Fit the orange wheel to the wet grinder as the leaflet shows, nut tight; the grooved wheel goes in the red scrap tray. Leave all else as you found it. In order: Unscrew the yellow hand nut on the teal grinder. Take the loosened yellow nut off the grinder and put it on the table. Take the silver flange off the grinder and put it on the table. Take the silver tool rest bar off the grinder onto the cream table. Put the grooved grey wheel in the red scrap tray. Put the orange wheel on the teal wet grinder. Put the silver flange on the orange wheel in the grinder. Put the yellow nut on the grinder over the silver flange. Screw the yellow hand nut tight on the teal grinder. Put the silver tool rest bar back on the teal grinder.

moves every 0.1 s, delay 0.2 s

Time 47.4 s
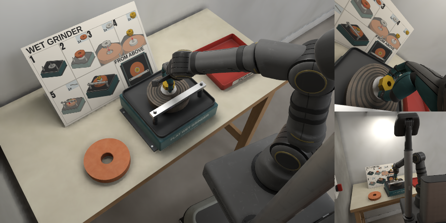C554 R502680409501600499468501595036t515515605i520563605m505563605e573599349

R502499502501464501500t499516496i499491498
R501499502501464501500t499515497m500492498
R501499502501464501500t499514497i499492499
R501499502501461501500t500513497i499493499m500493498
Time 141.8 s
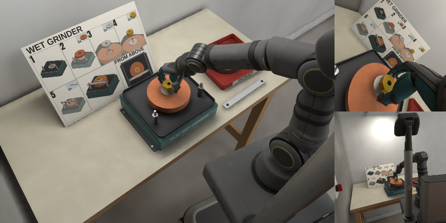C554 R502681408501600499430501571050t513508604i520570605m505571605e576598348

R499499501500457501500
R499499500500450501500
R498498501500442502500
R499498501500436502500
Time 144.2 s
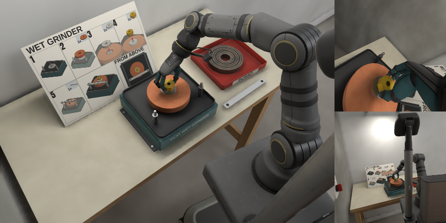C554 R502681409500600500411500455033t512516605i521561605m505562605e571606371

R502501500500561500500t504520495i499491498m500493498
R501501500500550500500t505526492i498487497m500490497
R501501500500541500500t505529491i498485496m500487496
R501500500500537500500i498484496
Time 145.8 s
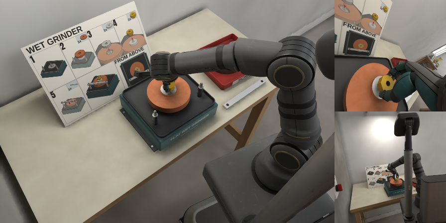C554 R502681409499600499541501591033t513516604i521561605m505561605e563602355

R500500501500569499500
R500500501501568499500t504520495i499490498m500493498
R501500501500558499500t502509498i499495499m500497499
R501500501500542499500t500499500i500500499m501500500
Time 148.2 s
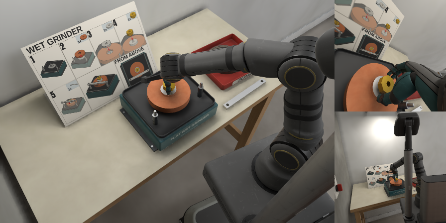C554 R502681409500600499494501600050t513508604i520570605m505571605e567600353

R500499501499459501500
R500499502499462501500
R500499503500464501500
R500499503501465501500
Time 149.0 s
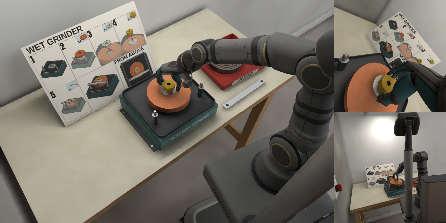C554 R502681409501600500413501549050t513508604i520570605m505571605e576598350

R499498501500436502500
R500499501499433501500
R501500501499431501500
R501501501499431500500
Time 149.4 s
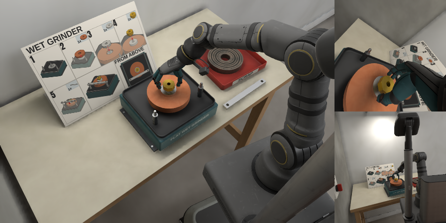C554 R502681409500600501401500483050t513508604i520570605m505571605e574601360

R501501501500431500500
R501501500500432500500t500506500i500494500m501495500
R502500501500432500500t500511500i500489500m501489500
R502500501500439499500t500505500i499498500m500498500
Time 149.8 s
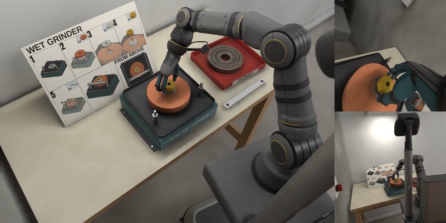C554 R501681409499600500445500416050t513508604i520570605m505570605e567610377

R501501501500453499500t501517497i499493499m500493498
R501502500500470499500t502530491i498487497m499488496
R501501500t504538485i498480495m499482494
R501500500500505499500t503536485
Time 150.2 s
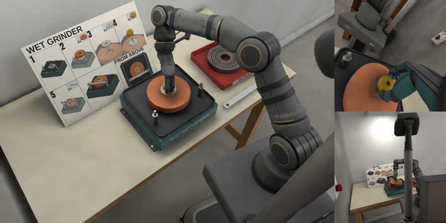C554 R502681409499600500510500400034t513517604i520563605m505564605e557623385

R501500499500530499500t504538484i498478494m500480493
R501500499500552500500t504536485i498480495m500482494
R501500499500564500500t504533487i498482495m501484494
R501500500500569500500t504529490i498485497m501487496
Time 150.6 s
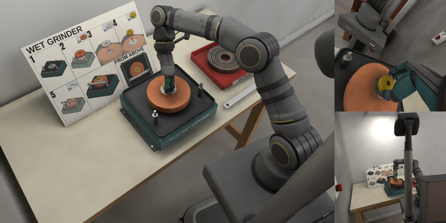C554 R502681409500600500498500400032t512518604i520562605m504562605e556623386

R501500500500570499500t503523493i498489497m501490497
R501500500500570500500t503518495i498491498m500493498
R501501500499569500500t503515497i499493499m500494499
R501501501500569500500t503515497i499494499m500495499
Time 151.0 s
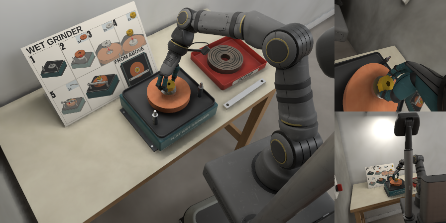C554 R502681409500600500427500432033t511516604i520561605m505562605e568610377

R501501501500570500500t504519496i499492499m500494499
R501501500500565500500t504521495i498491498m500492498
R502501500500554500500t504525493i498489497m500490497
R501501500500543500500t505526493i498487497m500489497
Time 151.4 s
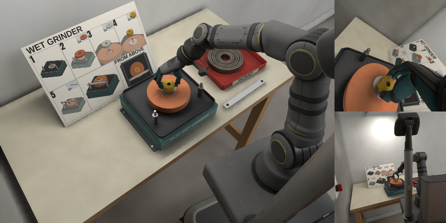C554 R502681409501600500400501507033t512516604i521562605m505562605e574601360

R501501500500537500500t505526492m500488496
R501501500500535500500i498486497
R501501500500534500500
R500501500500534500500t504524493i498486497m500489497
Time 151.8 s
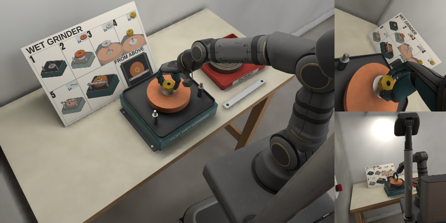C554 R502681409501600499417501556032t512517604i520562605m505562605e576598350

R500501500501534500500
R500501500501539500500t503522494i498487497
R500500501501549500500m500490497
R500500501501560500500t503521494
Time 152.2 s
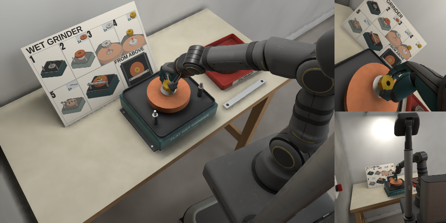C554 R502681409500600499446501584032t513518604i520562605m505562605e575598348

R500500501501566500500i498488497
R500500501501569500500
R500500501501569499500
R500500501501569499500t503523494
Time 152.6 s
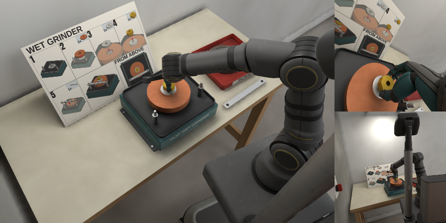C554 R502681409500600499513501599033t513517604i520562605m505562605e568600353

R500500501501569499500
R501500501501569499500t504524493
R501500501500569499500
R501500501500563500500t502515497i499493499m500494499
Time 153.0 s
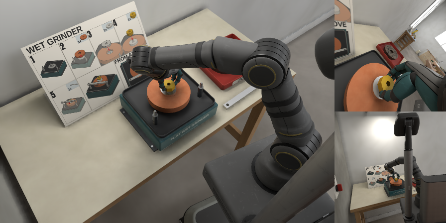C554 R502681409500600500581501558033t512517604i520562605m505562605e553609361

R501499501500549500500t500503500i500499500m500499500
R501499501500532499500t500499500i500501500m500501500
R501500501500517499500t500499500i500501500m500501500
Rt501499500i500502500m500502500
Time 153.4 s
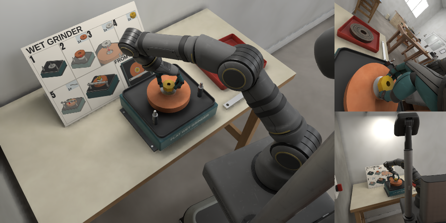C554 R502681409500600500600500493035t512515605i520562605m505563605e543620369

Rt501498500i500503500m500502500
Rt501492500i500507500m500507500
Rt501492500
Rt501495500m501504500
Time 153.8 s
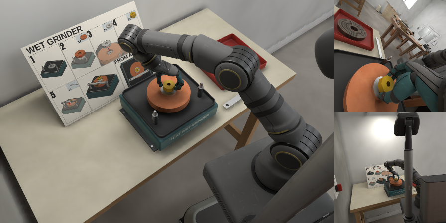C554 R502682409500600500599500483040t512513605i520565605m505565605e541622371

Rt501499500
R501499500500491501500t500501500
R501499500500471501500
R501499500500451501500
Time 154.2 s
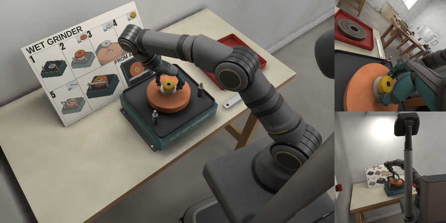C554 R502682409500600500599500484051t513507605i520570605m505570605e541622371

R501499500500438500500
R501499500500433500500
R501499500500432500500
R501499500500432500500
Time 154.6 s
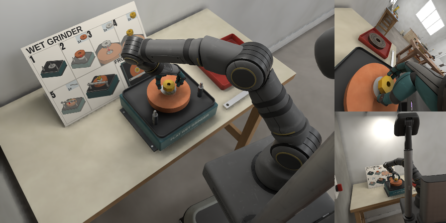C554 R502682409500600500592501539050t513508605i520570605m506570605e546615365

R501499500501433500500
R501499501500433501500
R500499500500433501500
R501499500500436501500
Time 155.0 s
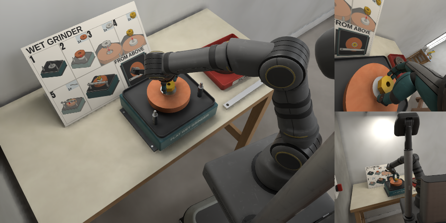C554 R502682409500600500534500594050t513508605i520570605m506570605e559604356

R501500500500444501500
R501500501500452501500
R500499502500458501500
R500498502500462501500
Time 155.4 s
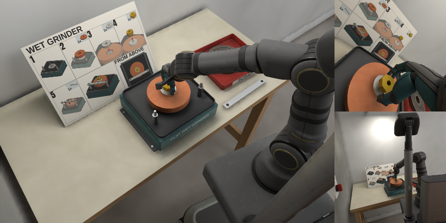C554 R502682408501600499462501592050t513508605i520570605m506570605e573599349

R500498502500464501500
R501499503500466501500
R500499502500465501500
R499499501500459501500
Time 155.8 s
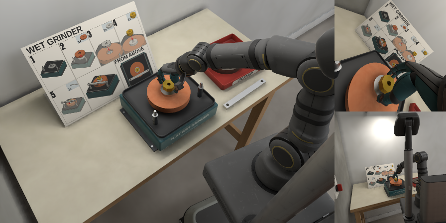C554 R502682408501600499425501566050t513508605i520570605m506570605e576598348

R499499501500452501500
R498499501500445502500
R499499501500439502500
R500499501500434502500
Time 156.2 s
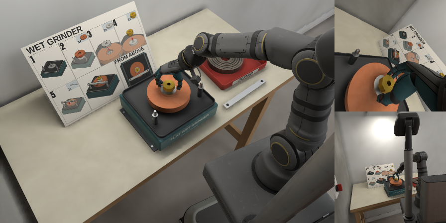C554 R502682409501600500402501522050t513508605i520570605m506570605e575599353

R501499501500432501500
R501500501499432500500
R501500501500432500500
R501501501500432500500t500505500i500494500m500494500
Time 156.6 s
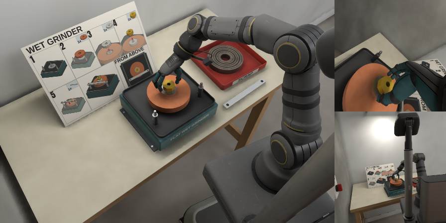C554 R502681409499600501415500447050t513508605i520570605m506570605e571604368

R501501500500432500500t500511500i500488500m500489500
R502501501500441499500t500512500i500488500m500488500
R501501501500456499500t500511500i500490500m500490500
R501501501500473499500t501512498i499495499m500495498
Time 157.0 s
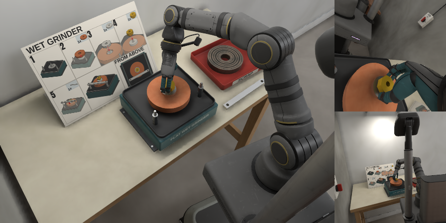C554 R502681409499600500480500402037t513514605i520563605m506563605e562617382

Rt502528491i498488496m499488494
R501502501501506499500t504539483i497481493m499482491
R502501500501529499500
R502500500501548499500t505539483i497477493m500479492
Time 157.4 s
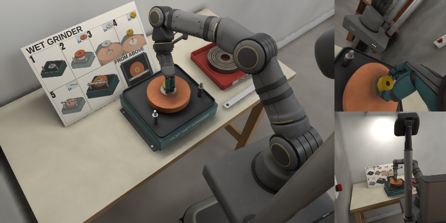C554 R502682409499600499511499401032t513517605i520562605m505561605e555624385

R501500500500559500500
R501500500500562500500
R501500501499563500500
R501500501499563500500
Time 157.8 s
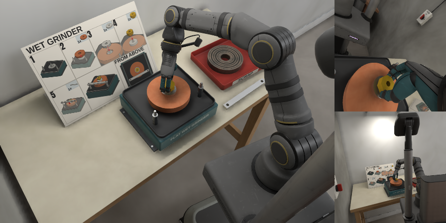C554 R502682409500600500459500409032t511516604i520561605m505560605e562616382

R501500501499564500500
R501500500500563499500i498479494m499481492
R502500500500563499500
R502500500500560500500
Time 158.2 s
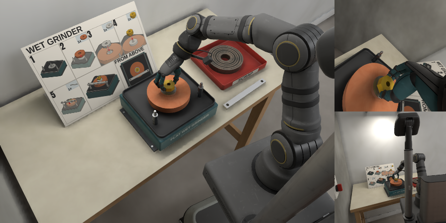C554 R502682409500600500408500461032t511516605i520560605m505560605e571605370

R502501500500555500500t506538484i497480494m500482493
R502501500500550500500t507536485i497481494
R501501500500544500500t507535486
R501501500500539500500m500482493
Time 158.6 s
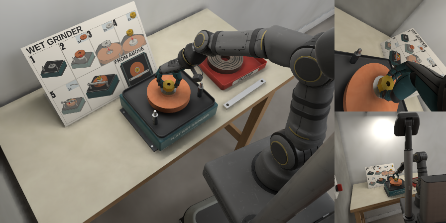C554 R502682409500600500404500529031t511517604i521561605m505561605e575599355

R501501499500536500500
R501501499500535500500
R501501500500538500500
R501500500500542500500
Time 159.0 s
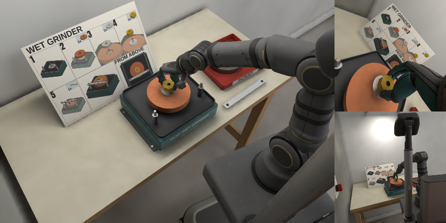C554 R502682409500600500428500569031t511517604i521561605m505561605e576598349

R500500500501547500500t504522494i498488497m500488497
R500500501501553500500t501504500i500498500m500498500
R501500501501551499500t502499500i500501500m499500500
R501500501501535500500t504499500i499502500m499501500
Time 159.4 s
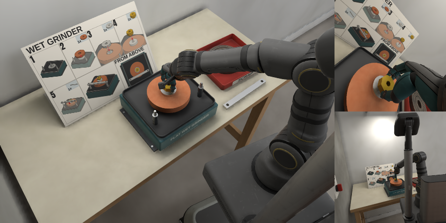C554 R502682409500600499470501595032t508517604i521561605m506562605e574598349

Rt505499500i499502500m500502500
R500499500500506500500t503499500i499502500m500502500
Rt502493500i500506500m500507500
Rt502491500i499508500m500510500
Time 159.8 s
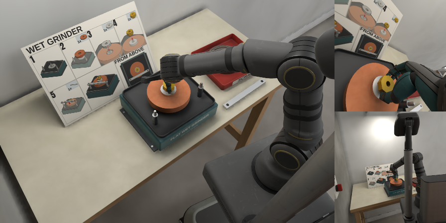C554 R502682409500600500508500600038t510514604i521564606m505564606e567600353

Rt502494500i499505500m500507500
Rt501499500m500502500
Rm500498499
R500497501
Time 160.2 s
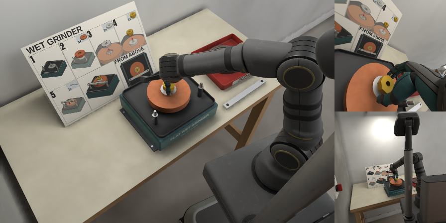C554 R502682409500600500509500600052t513507604i520571606m505572606e567600353

R501492501t500501500m500499500
R503486502499499500500
R507482505497497500500t500505500i500497500m500496500
R514481511495495501500i500496500m500495500
R523484516492493501500t500505500i500496500m500495500
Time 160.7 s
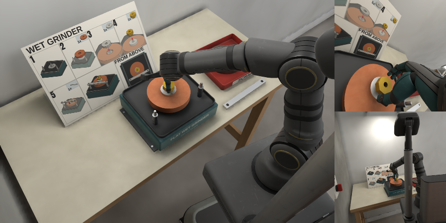C554 R502679409500600499508501600050t513508604i520571606m505571605e568600352

R533491522489490500500t500502500i500499500m500499500
R541497526488487500500t501512499i500494499m500495499
R548504528488484500500t500500501i500499500m500499500
R553509527490483499500t500509499i500494499m500495499
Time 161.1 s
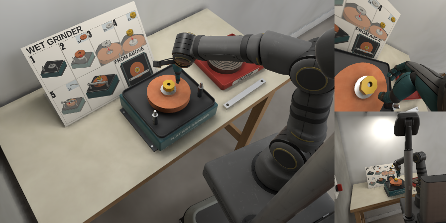C554 R511674414500599489499511599041t513513604i520567606m505566605e573599350

R555514525493483499500t499496500i500501500m500501500
R556519521496483499500i500501500
R555524518499484500500
R555528514502484500500
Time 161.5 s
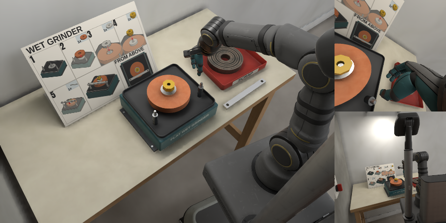C554 R528677423504598478480522595033t513518604i520563605m505563605e578598350

R555531511504485501500
R553532508506485502500
R551531505508486504500
R548529504509487504500
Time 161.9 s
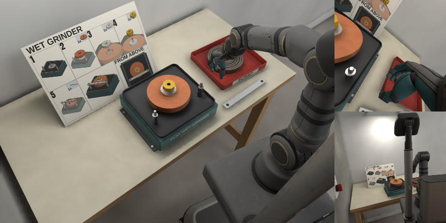C554 R548687428507598481462520590038t512514604i520565605m505564605e580598350

R546528502510489505500
R544527501511489505500
R541525500511490506500
R536523501510491506500
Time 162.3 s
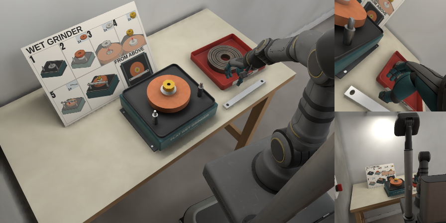C554 R564698429503600492448509585038t512514604i520565605m505564605e582598352

R529520501509493505500
R520516501507495503500
R512511500
hold
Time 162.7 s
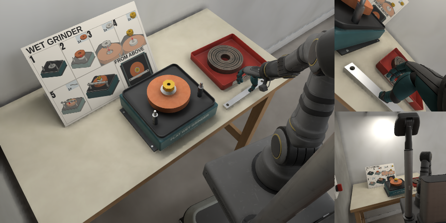C554 R576706429497600503440496580038t512514604i520565605m505564605e585600359

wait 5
R499500501
hold
R499501500
hold
